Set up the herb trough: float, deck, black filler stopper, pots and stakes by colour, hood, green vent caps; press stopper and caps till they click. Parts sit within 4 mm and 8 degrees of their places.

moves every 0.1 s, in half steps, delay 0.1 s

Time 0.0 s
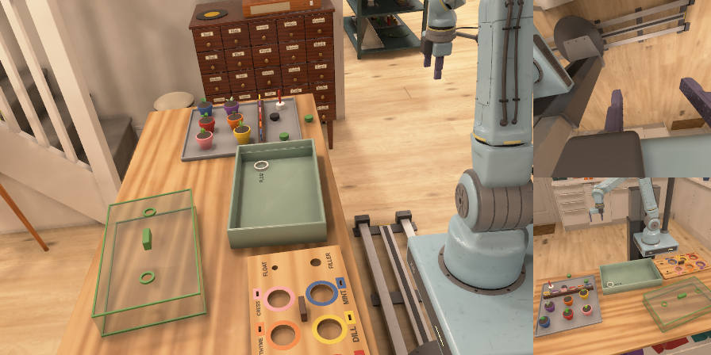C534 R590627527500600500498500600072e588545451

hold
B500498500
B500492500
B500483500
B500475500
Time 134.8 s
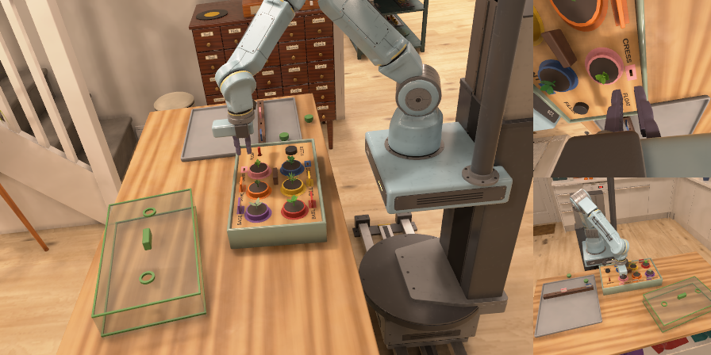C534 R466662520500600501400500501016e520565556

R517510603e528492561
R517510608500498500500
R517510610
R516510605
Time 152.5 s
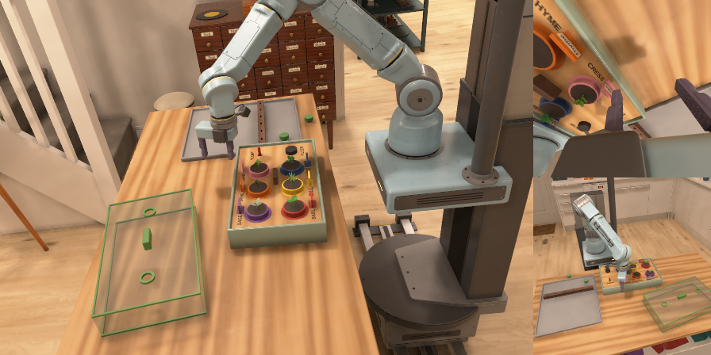C534 R451663515496600498409498540066e513571552

R462498493497536503500
R463496491497536503500
R462496493497536503500
R463496491497536503500e484516491
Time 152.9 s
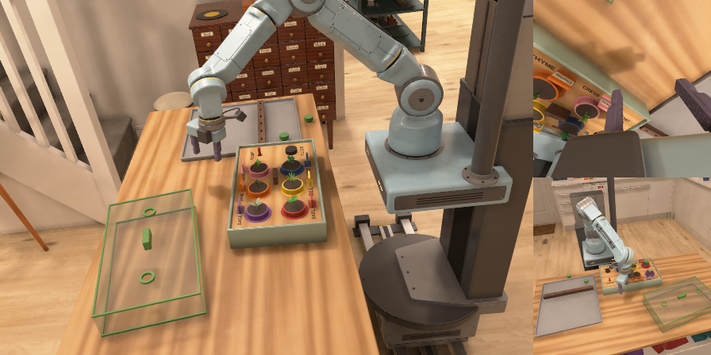C534 R443662513493600497424497565066e510574548

R462496493495536503500e484516491
R461496492494536505500e486516485
R461498490496538505500
R462498493497538503500
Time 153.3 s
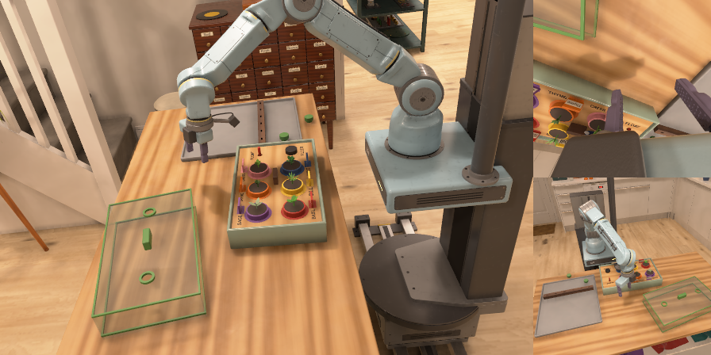C534 R435661512490599496445498583066e506578545

R464494493497536503500
R462496493497536503500
R464496493497534503500
R472498496497528503500
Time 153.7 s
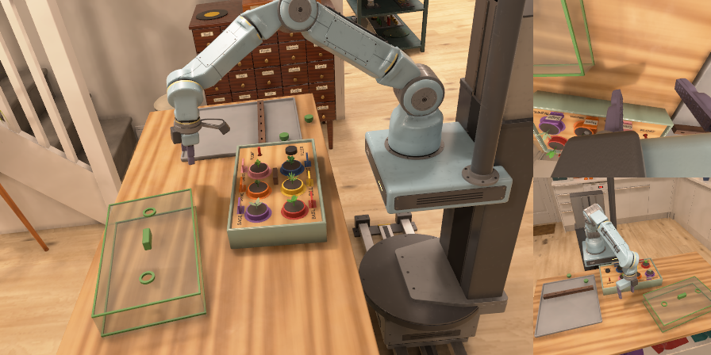C534 R427660510487599497467499595066e504581542

R480498496498520501500
R488498498499510502500
hold
hold
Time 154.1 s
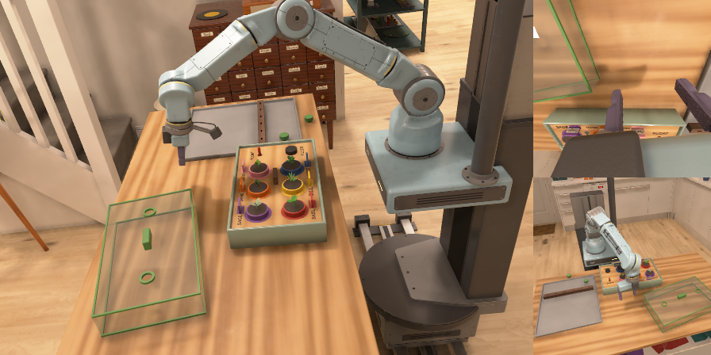C534 R423660509484599497483500599066e502584539

hold
B500501500
B500507500
B500517500
B500530500
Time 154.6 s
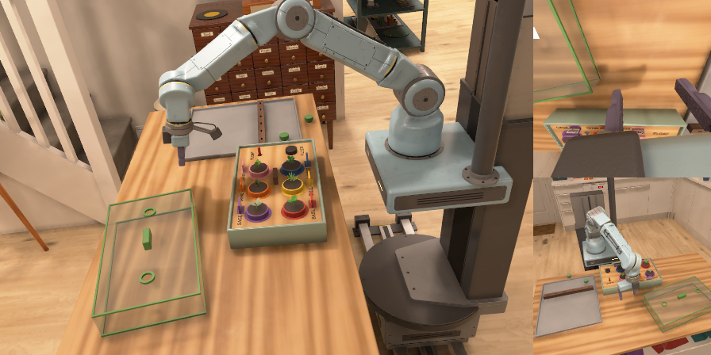C534 R423660509484599497483500599066e502583538

B499541500
B499549500
B500555500
B500560500
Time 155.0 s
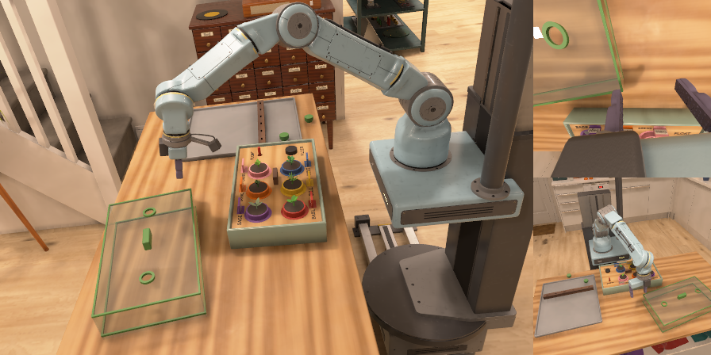C534 R423660489484599497483500598066e503583515

B499562500
R501500498 B499560500
B500556500
B500550500
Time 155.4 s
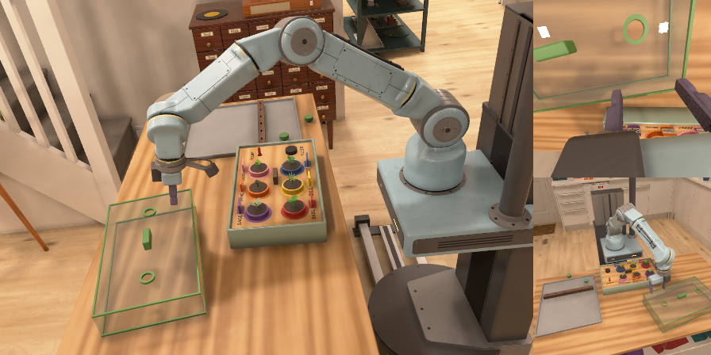C534 R424660461484599497483500598066e503583488

B500542500
B500532500
B499521500
B499509500
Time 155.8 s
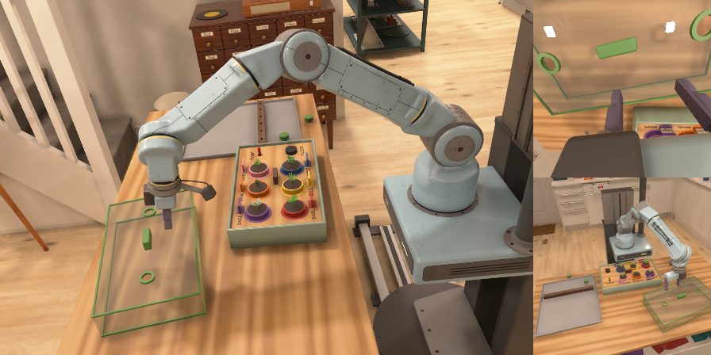C534 R424660445484599498483500598066e504583475

hold
hold
hold
hold
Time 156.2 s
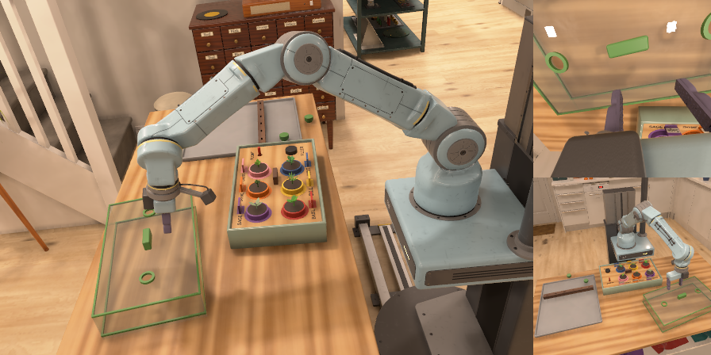C534 R424660444484599497483500599066e504583473

hold
R472500489
R446500479499500502500
R439504475
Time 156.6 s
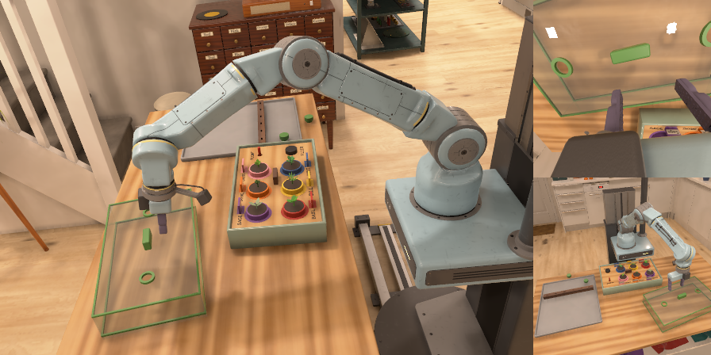C534 R418660441484599497483500598066e500589470

R449500480
R470500489
R491500495499500502500
hold
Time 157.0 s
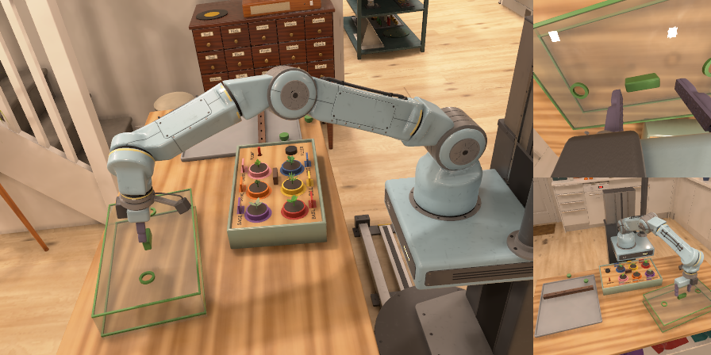C534 R411660438483599497483500598066e496598466

hold
hold
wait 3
R499500502
hold
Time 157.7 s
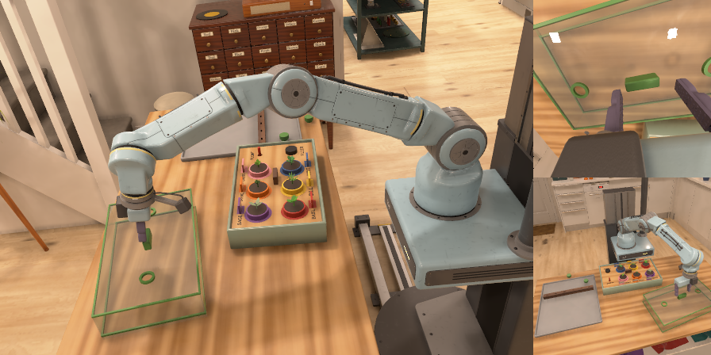C534 R412660438483598497483500598066e496597466

R501500502
hold
R500500500
hold
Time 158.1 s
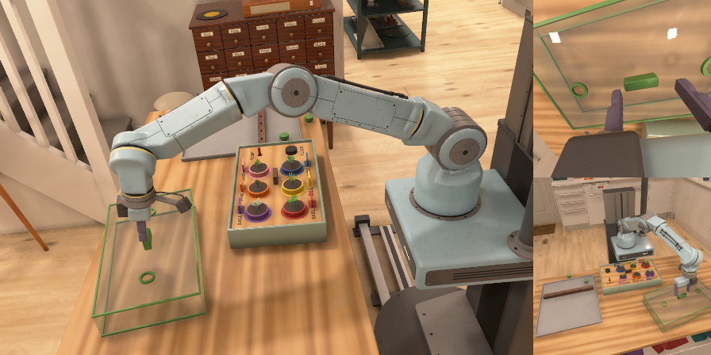C534 R412660439483598497483500598066e496597467

R500508500
R500522500
R500532500
R501530502
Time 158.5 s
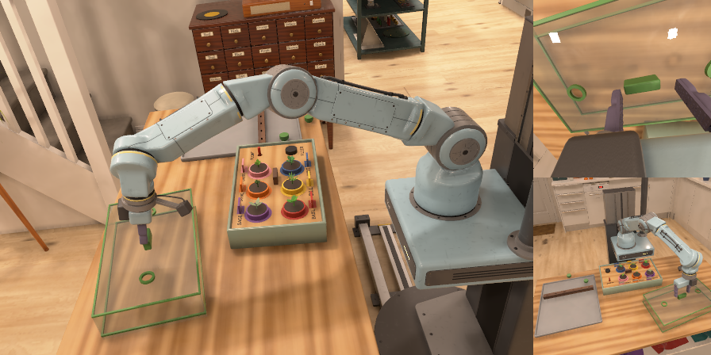C534 R412664439483598497483500598066e496598467

R501524504
R499520504
R499516502
R500506500502500501500
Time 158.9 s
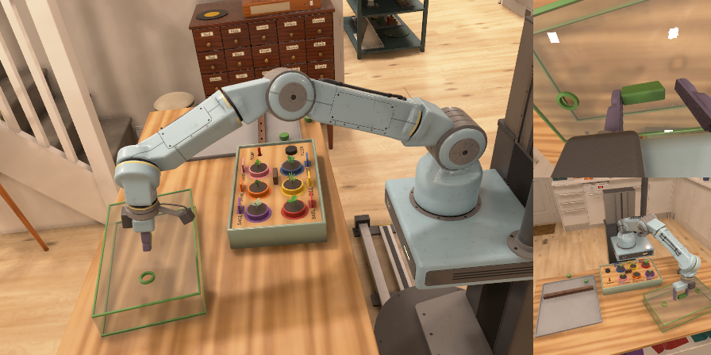C534 R412668439483598497483500598066e495600467

hold
hold
R499498502500500500472
hold
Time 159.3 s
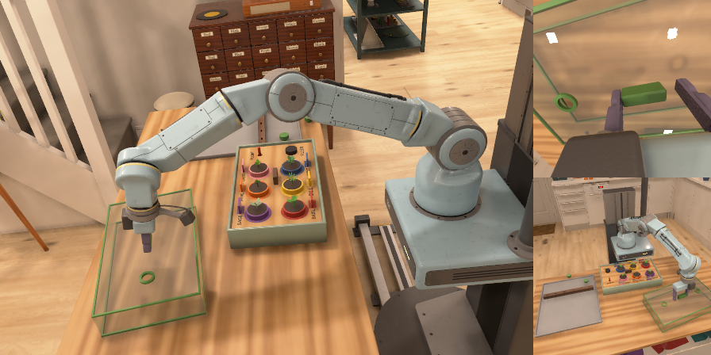C534 R412668439483598498483499598066e495600467

hold
R500500500
hold
hold
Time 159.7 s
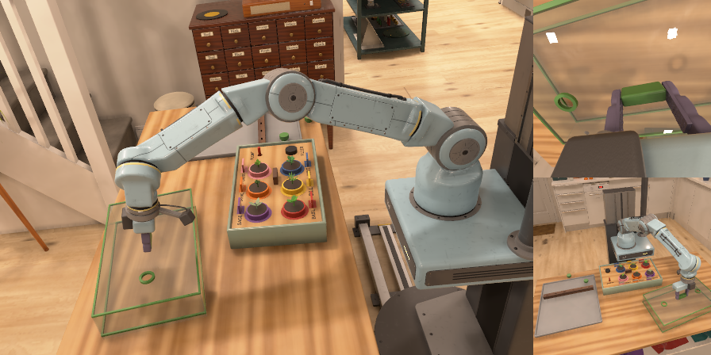C534 R412668439483598498483499598050e495600467

hold
hold
R500474500
R502444501
R506412506
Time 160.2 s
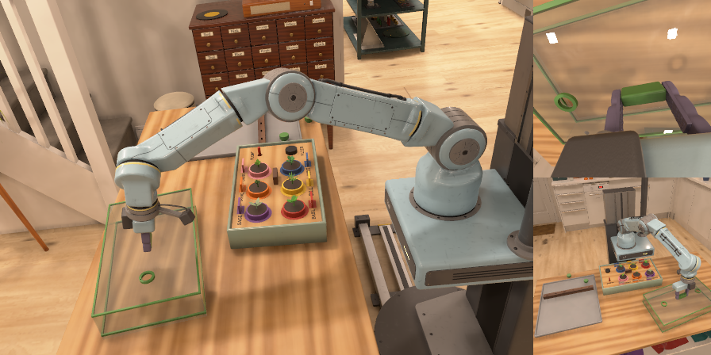C534 R411665439483599497483500598050e496598467

R517400513
R541416531500504500500
R565440549500506500500
R578462561500506500500
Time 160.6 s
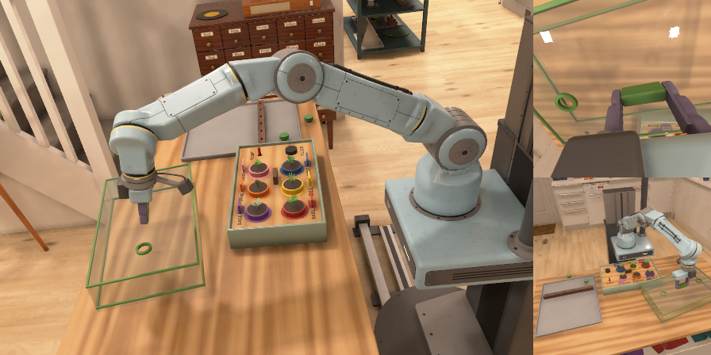C534 R418647444483598497484500599050e505582472

R583476563500506500500
R583482563502508499500e570428546
R585482565502508499500
R585482565500506500500
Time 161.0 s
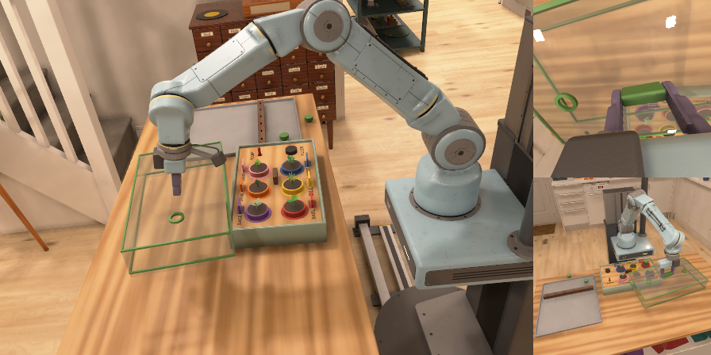C534 R434643456483598498489500599050e517569480

R585482565500506500500
R583482565502506499500
R581482564502506499500
R585482565502508501500
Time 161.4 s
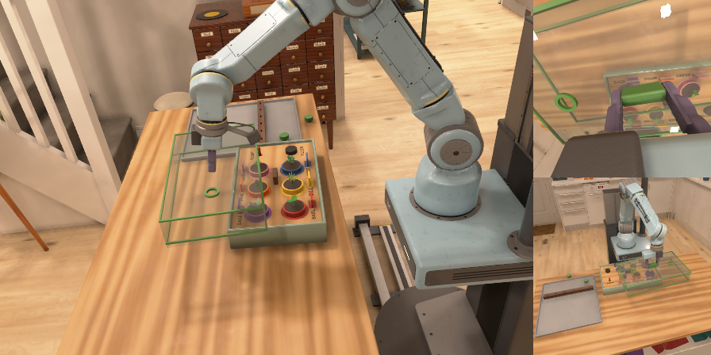C534 R454640473483598499494500600050e538554489

R583482565502508501500
R581484562501508498500
R581494564501508498500
R569524554
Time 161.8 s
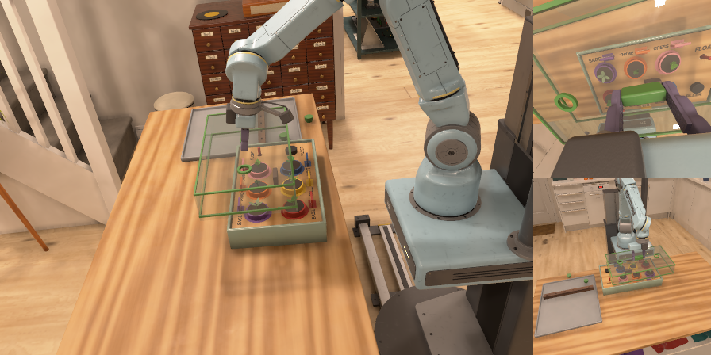C534 R473637487483598500500500600050e554547490

R552552541502502501500
R528558523
R510544507
R502524501
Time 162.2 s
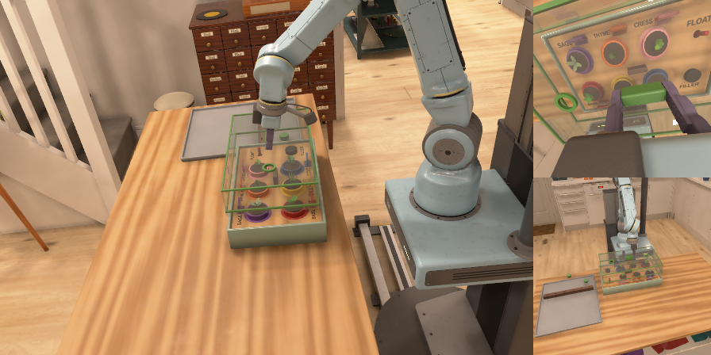C534 R482648494482598500502500600050e554547492

R500508500
hold
hold
hold
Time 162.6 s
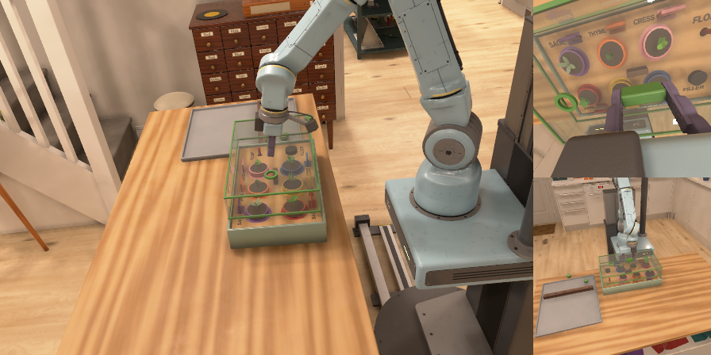C534 R482650494483598500502500600050e553548492

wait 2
R502498499502500501500
R504502499503500503500
R504504499505500504500
R504504499505502504500
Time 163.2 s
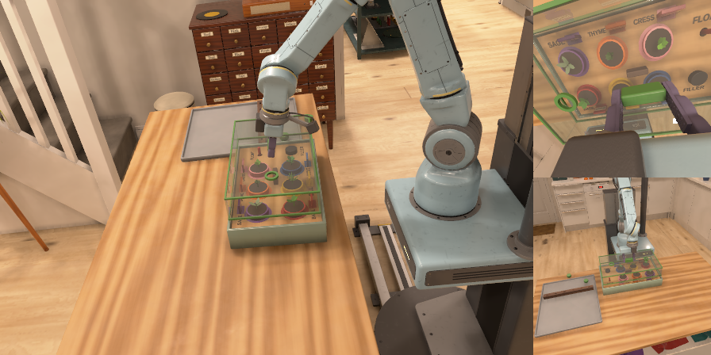C534 R483651494481598502502499600050e553547492

R502504499503500503500
R502506501
R502504499
R506502495
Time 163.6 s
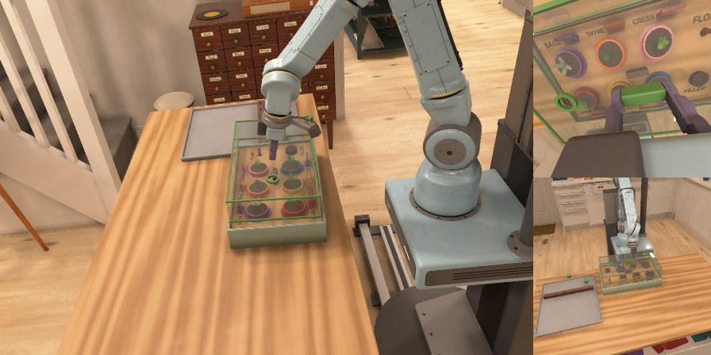C534 R483653494480598503502497600050e553547491

R506502494
R502504499499500498500
R500506500497500495500
R498508501497500495500
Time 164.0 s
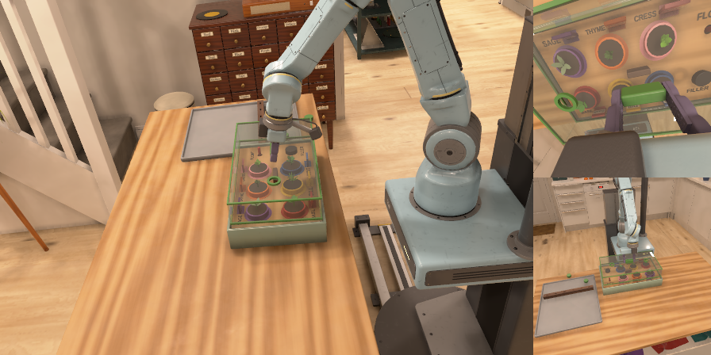C534 R483654493480598503502498600050e553548491

R498508501
R498506501501500498500
R499502502
R499500502
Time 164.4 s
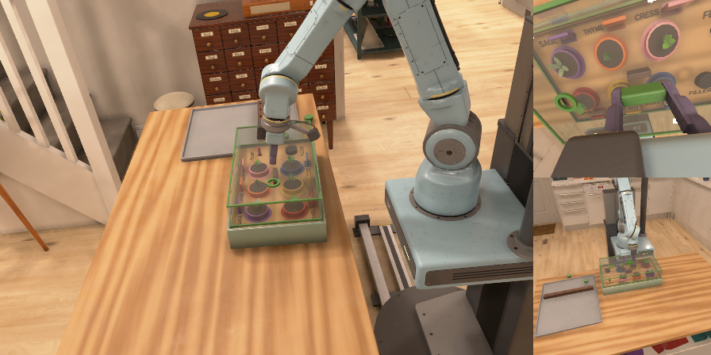C534 R483656494482598501502499600050e550549493

hold
hold
R499502502500500500510
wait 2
R500502500
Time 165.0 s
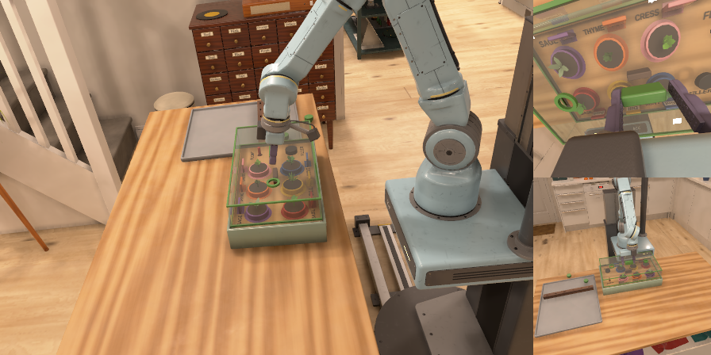C534 R483656494482598501502499600060e550549493

hold
hold
hold
R501494498
R499486496
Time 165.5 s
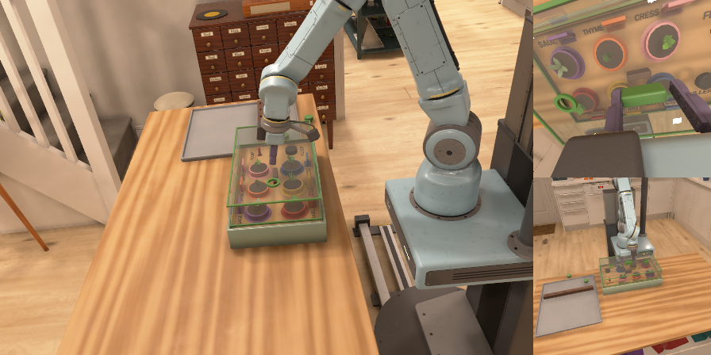C534 R483656494482598501502499600060e550549493

R499464498
R499440502
R503418511
R504412528501500498482
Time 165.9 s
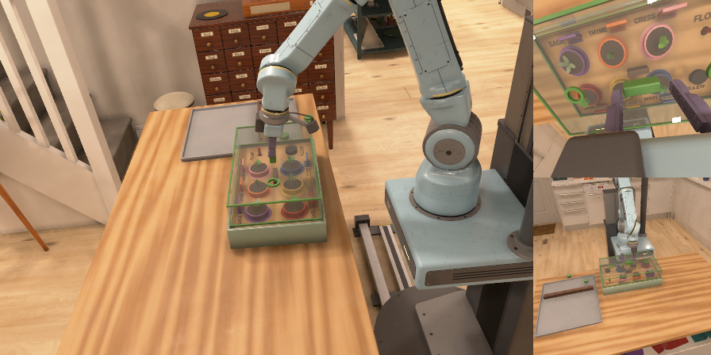C534 R483648494482598501502499600060e555547491

R509448561501500496500
R510492591500498494500
R512524606498498491500
R514536607500500492500
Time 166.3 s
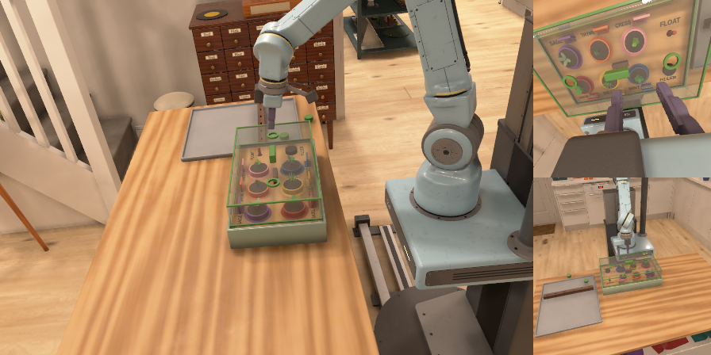C534 R485638509486599501501499600042e559546495

R513536602500500492500
R513538602500498494500
R513538602500498494500
R514538605500498492500e476528566
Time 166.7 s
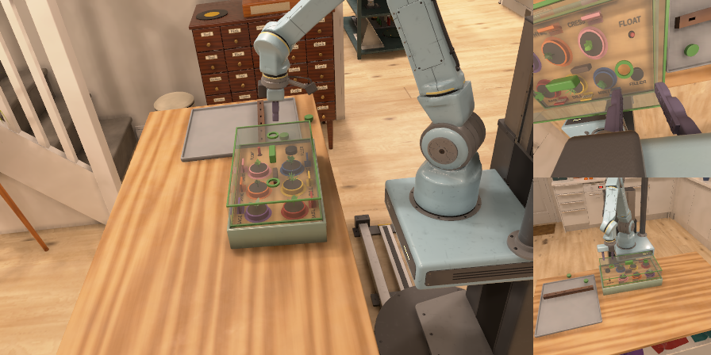C534 R487645529491600501501499600042e554549503

R512538604500498492500
R514540605500500494500
R513546596500500494500
R511558589502498494500
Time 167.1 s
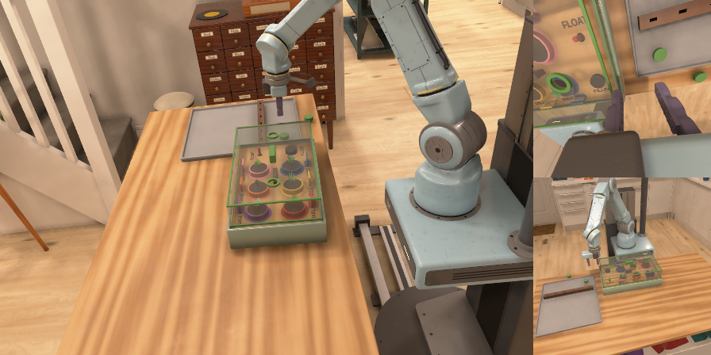C534 R490653552497600500499500600042e549556517

R507578565501498496500
R505590537501500498500
R502578515
R499560504
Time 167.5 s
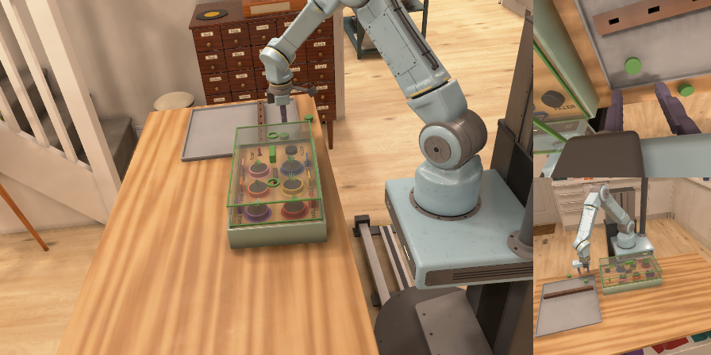C534 R492672567500600500498500600042e541568532

R501530498
R501510498
hold
hold
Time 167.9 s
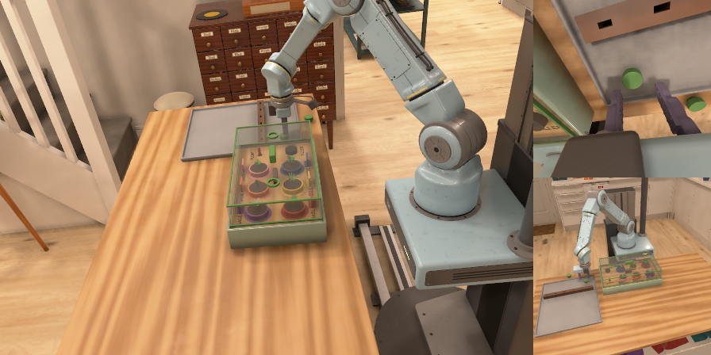C534 R492678567500600500499500600042e539570533

hold
R494514498
R490528497
R494528500
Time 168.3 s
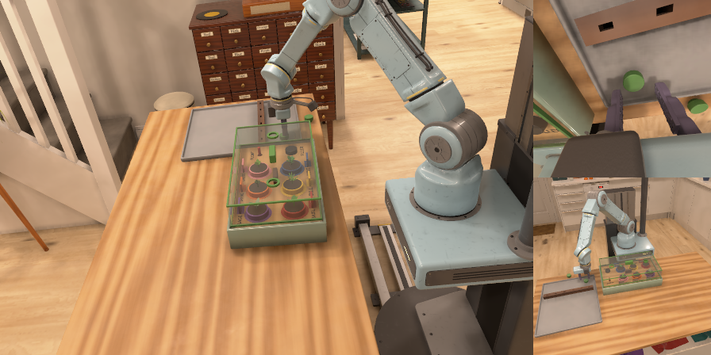C534 R491681567500600500498500600042e537572534

R499520504
R499510504
R499504502
hold
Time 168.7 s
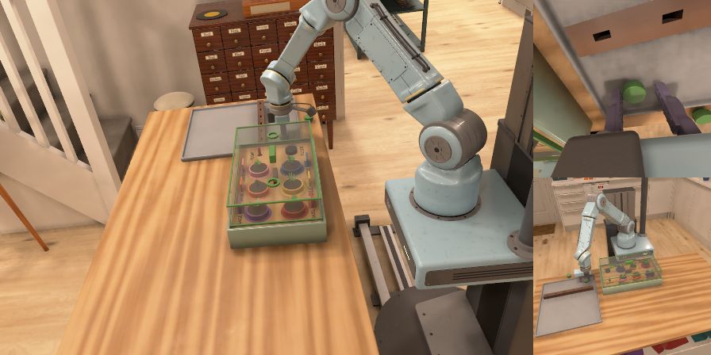C534 R491683568500600500498500600042e536574535

R500500500500500500476
hold
hold
hold
hold
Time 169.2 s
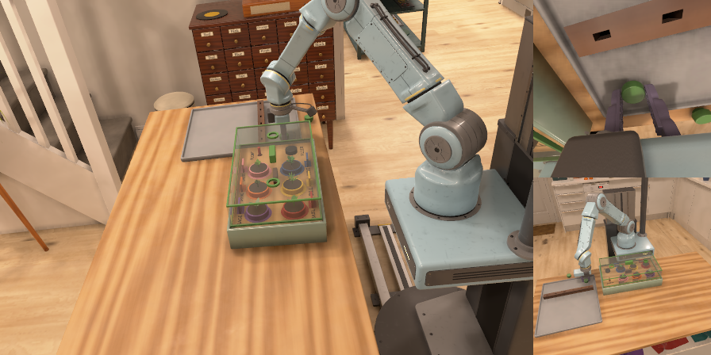C534 R491684568500600500498500600029e536574535

hold
hold
hold
R500472500
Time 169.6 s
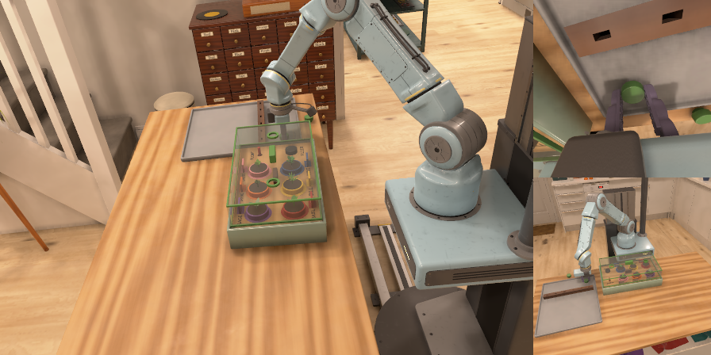C534 R491684568500600500498500600028e536574535

R500444500
R500418500
R499404498
R499400481
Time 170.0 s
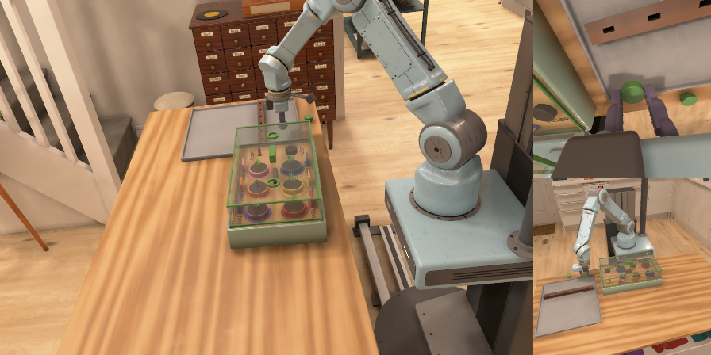C534 R490670568500600501499499600028e540568531

R498410460
R493432433
R491454412
R490470401
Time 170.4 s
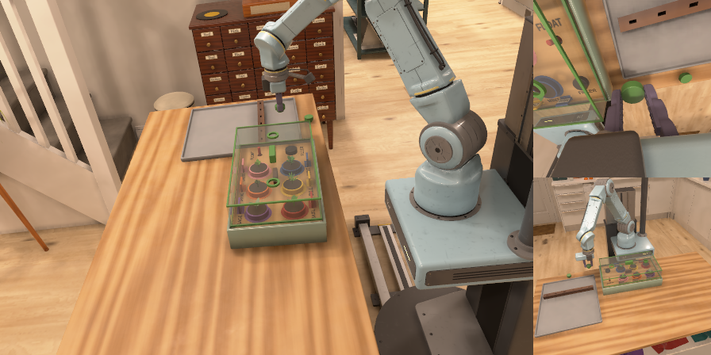C534 R489651554500600501499499600028e547557517

R492474397
R493476398
R492476397
R492474397
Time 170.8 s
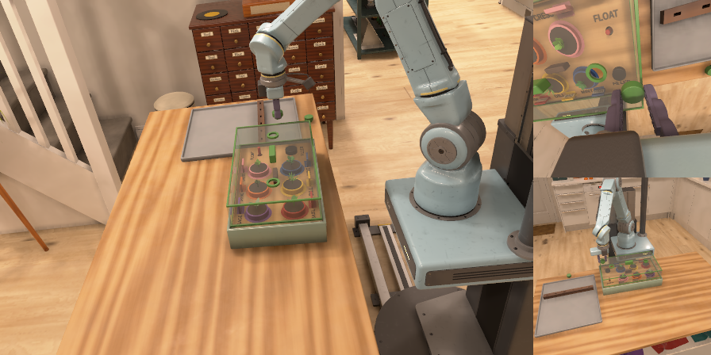C534 R488647534500600501499499600028e550552508

R491476399
R491476399
R493476400
R492474397
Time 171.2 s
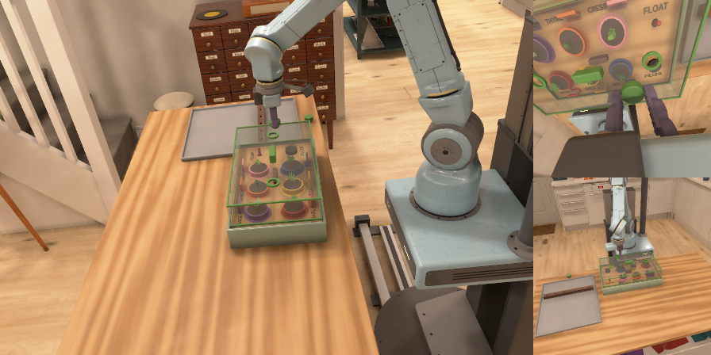C534 R486641511500600501499499600028e553548497

R493476400
R491476399e507494477
R492478397
R492486402
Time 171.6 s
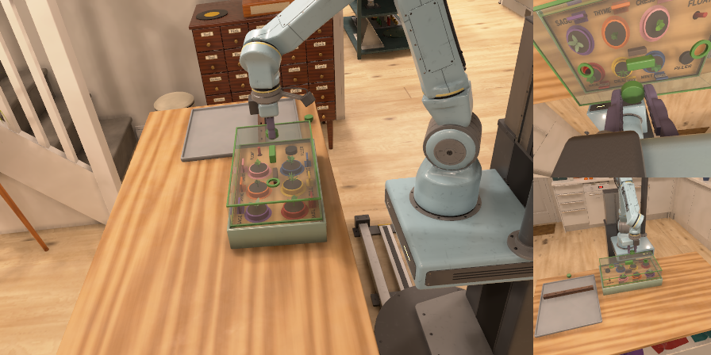C534 R485636489500600501499499600028e556546490

R492498402
R493536427
R495570455
R498572480498502499500
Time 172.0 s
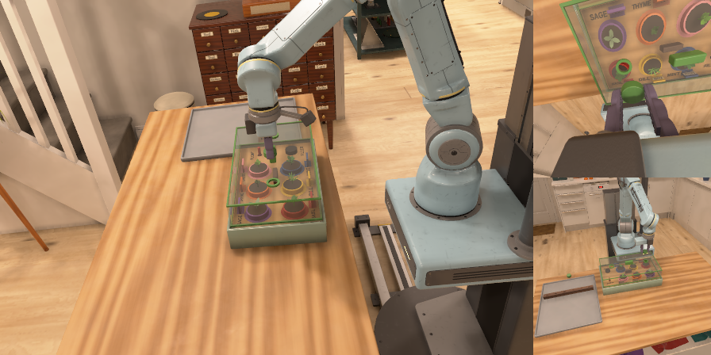C534 R483640470500600501498499600028e553547485

R501550496
R502528501500500500500
R500512500
hold
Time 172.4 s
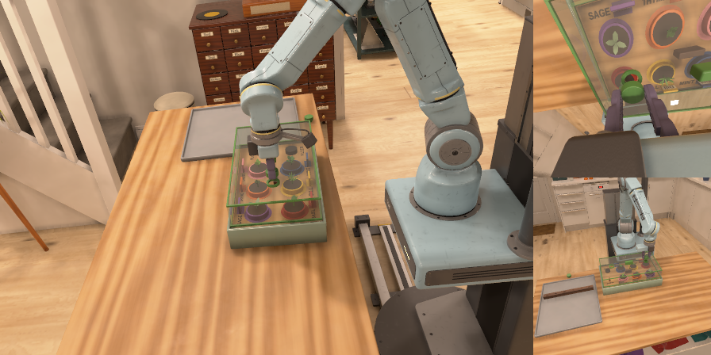C534 R483649469500600500499500600028e546550485

hold
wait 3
R499510502
R499518504
R499518502
